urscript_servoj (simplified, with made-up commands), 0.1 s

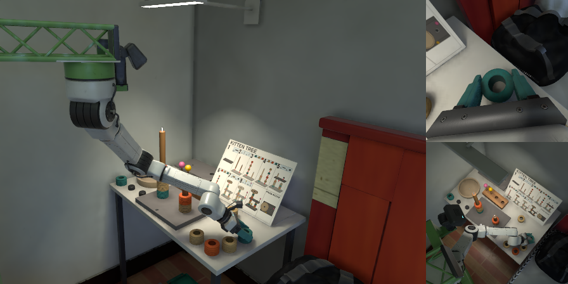R joints -57 45 101 75 -23 -25 149, 906 -24 754, 73 -21 -64, -28 -96 0, 60. Torso joints 517. Base. Camera 283 -1019 1541, 39 87 -31, 92 -40 4
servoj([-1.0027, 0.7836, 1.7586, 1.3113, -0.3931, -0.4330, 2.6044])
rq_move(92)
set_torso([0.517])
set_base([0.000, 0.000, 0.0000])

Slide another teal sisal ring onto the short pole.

servoj([-1.0352, 0.8161, 1.7665, 1.3957, -0.4111, -0.4919, 2.5980])
rq_move(114)
set_base([0.000, 0.000, 0.0001])
